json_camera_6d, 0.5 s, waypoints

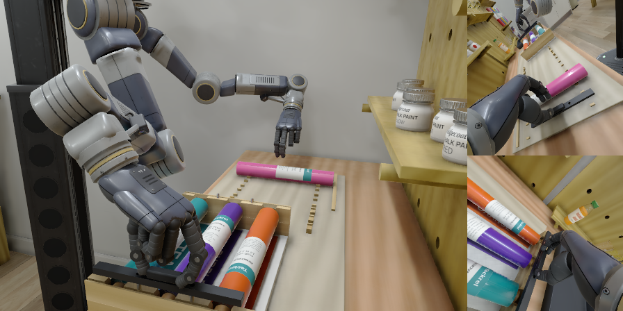R -88 144 447, -3 98 21, 95 9 -29, 42, tips 15 18 124, 24 75 125, 7 75 125, -10 43 56, -22 42 51. L 152 -10 1115, -6 98 19, 29 -16 94, 21, tips 15 -29 125, 24 -64 125, 6 -65 125, -10 -40 66, -22 -39 60. Base. Camera 395, 2 -96 -29
{"right": {"position": [-0.088, 0.144, 0.447], "rotation": [0.298, -0.189, 0.936, 0.954, 0.094, -0.285], "gripper": 0.042, "thumb": [0.015, 0.018, 0.124], "index": [0.024, 0.075, 0.125], "middle": [0.007, 0.075, 0.125], "ring": [-0.010, 0.043, 0.056], "little": [-0.022, 0.042, 0.051]}, "left": {"position": [0.152, -0.010, 1.115], "rotation": [-0.957, -0.107, 0.271, 0.286, -0.162, 0.944], "gripper": 0.021, "thumb": [0.015, -0.029, 0.125], "index": [0.024, -0.064, 0.125], "middle": [0.006, -0.065, 0.125], "ring": [-0.010, -0.040, 0.066], "little": [-0.022, -0.039, 0.060]}, "base": [0.000, 0.000, 0.000]}

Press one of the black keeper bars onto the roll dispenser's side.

{"right": {"position": [-0.088, 0.152, 0.450], "rotation": [0.293, -0.186, 0.938, 0.956, 0.086, -0.282], "gripper": 0.027, "thumb": [0.017, 0.037, 0.121], "index": [0.023, 0.065, 0.123], "middle": [0.006, 0.066, 0.123], "ring": [-0.010, 0.044, 0.055], "little": [-0.022, 0.042, 0.051]}, "left": {"position": [0.152, -0.010, 1.115], "rotation": [-0.957, -0.102, 0.271, 0.285, -0.171, 0.943], "gripper": 0.021, "thumb": [0.015, -0.029, 0.124], "index": [0.024, -0.064, 0.125], "middle": [0.006, -0.065, 0.125], "ring": [-0.010, -0.041, 0.066], "little": [-0.021, -0.038, 0.059]}, "base": [0.000, 0.000, -0.001]}
